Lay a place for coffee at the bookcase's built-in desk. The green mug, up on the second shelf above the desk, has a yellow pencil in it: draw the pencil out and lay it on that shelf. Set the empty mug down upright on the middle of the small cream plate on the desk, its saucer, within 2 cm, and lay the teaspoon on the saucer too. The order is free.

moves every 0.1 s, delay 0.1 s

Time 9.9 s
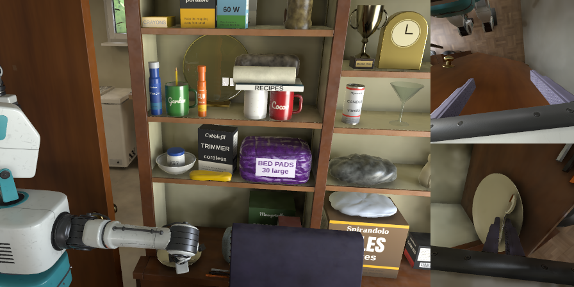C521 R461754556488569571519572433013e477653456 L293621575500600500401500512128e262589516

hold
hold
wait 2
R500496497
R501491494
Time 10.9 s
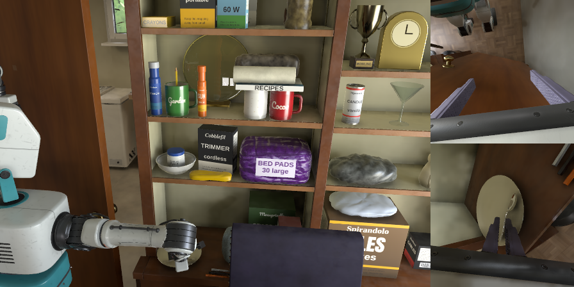C521 R462744551489569572520572434013e474642450 L293621575500600500401500512128e262589516

R496444499502496492500
R498439501502495490500
R501437500502495488500
R504437499503494487500
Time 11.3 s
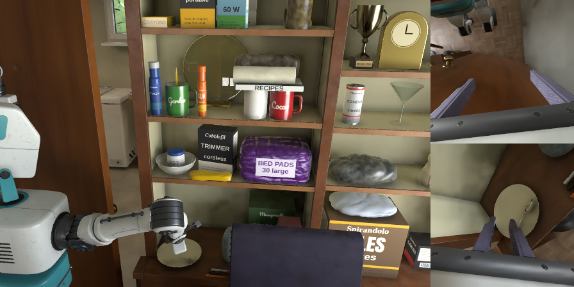C521 R461718551494569573534570437032e463618446 L293621575500600500401500512128e262589516

R506437498504494487500
R508437498504494487500
R507437498503494486500
R504437499502493487500e472499469
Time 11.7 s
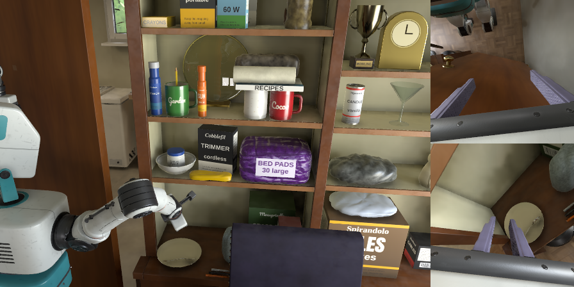C521 R463694550500566575551564443032e450608438 L293621575500600500401500512128e262589516

R502437499502494488500e487517466
R503437498502496488500e495521472
R500438500501496489500e503520482
R497438501501496490500e513521491
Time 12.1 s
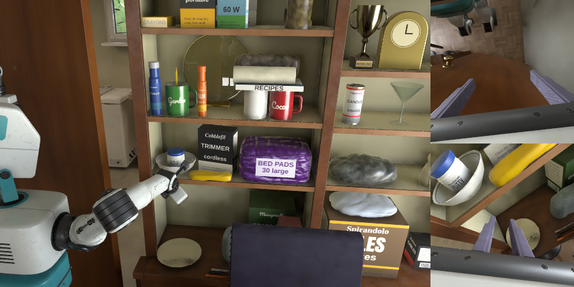C521 R464666549507564577568554449032e441611425 L293621575500600500401500512128e262590516

R496438502501496490500e521521500
R497438501501496490500e526517510
R496438501500496490500e529513519
R496438501500496489500e521500523
